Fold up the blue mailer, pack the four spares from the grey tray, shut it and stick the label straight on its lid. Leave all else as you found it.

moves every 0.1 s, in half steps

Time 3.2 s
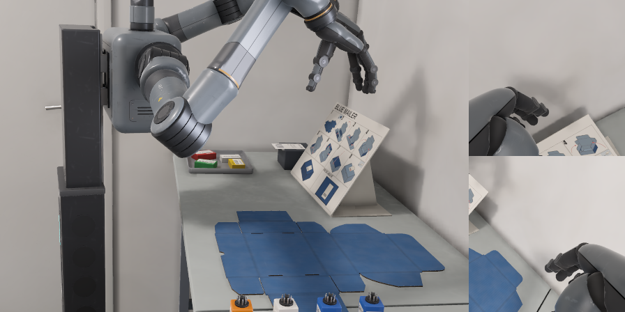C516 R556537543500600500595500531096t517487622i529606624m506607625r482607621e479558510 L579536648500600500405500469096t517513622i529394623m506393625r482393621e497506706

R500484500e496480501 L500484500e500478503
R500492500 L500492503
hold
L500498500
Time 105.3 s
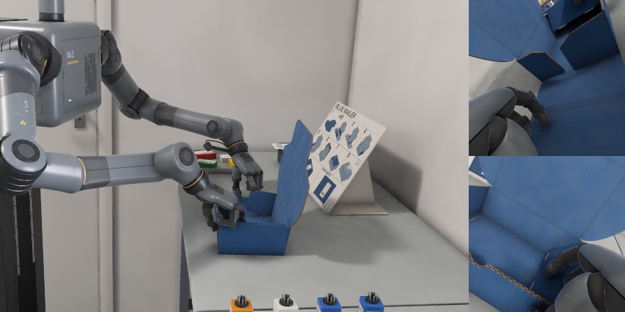C516 R500633572503599517600496506023t523531622i528597624m506544573r487540566e403580508 L517646664506600493440509579037t517490613i527417615m506456575r487460567e422588724

hold
Lt500500501
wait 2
L504506499
L504508499t500501500
L505508496
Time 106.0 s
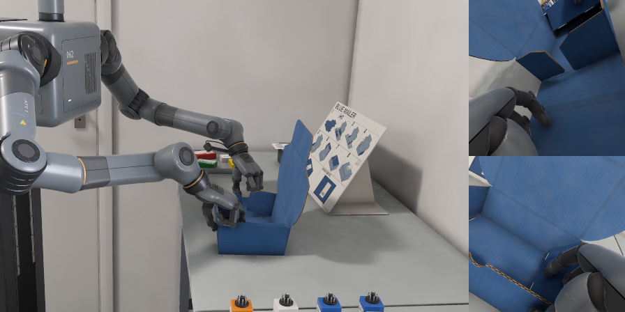C516 R500633572503599517600496506023t523531622i528597624m506544574r487540566e403580508 L517646664506600493440509579037t517490613i527417615m506456575r487460567e422588724

L504508492
L504506489
L505508486
L505508484
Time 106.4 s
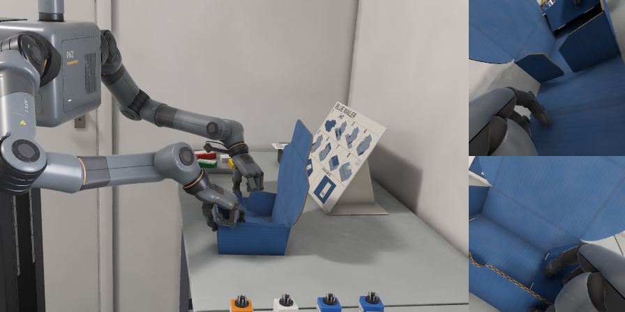C516 R500633572503599517600496506023t523531622i528597624m506544574r487540566e403580508 L517646662506600494440509580037t517490613i527417615m506456575r487460567e422589723

L505508479t501500501
L505508479
L505508479
hold
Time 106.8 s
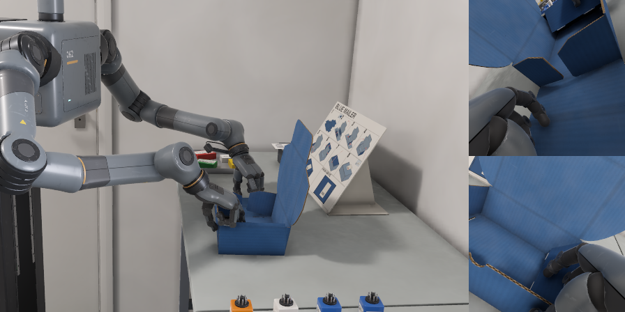C516 R500633572503599517600496506023t523531622i528597624m506544574r487540566e403580508 L517646660506600495440508580041t514494614i527417615m506456575r487460567e423590722

L503508488t504496500
L503508488t505495500
R498526501 Lt506494499
L503510488t506493499
Lt507493498
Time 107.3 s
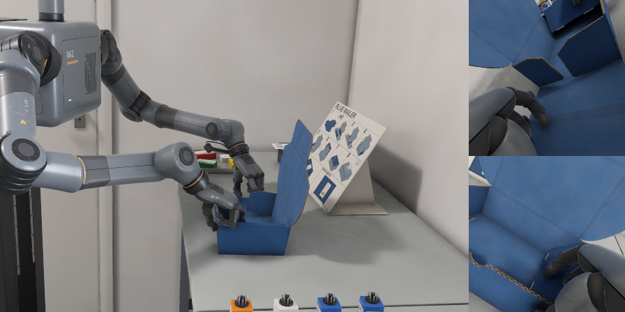C516 R500633572503599517600496506023t523532622i528597624m506544574r487540566e403580508 L517646660506600495440508580040t514493615i527417615m506456575r487460567e424590722

R500528503 L502508486t507492498
L504504485t507492497
L504498485496498501500
L504490482t508492497
L503482480t508492497
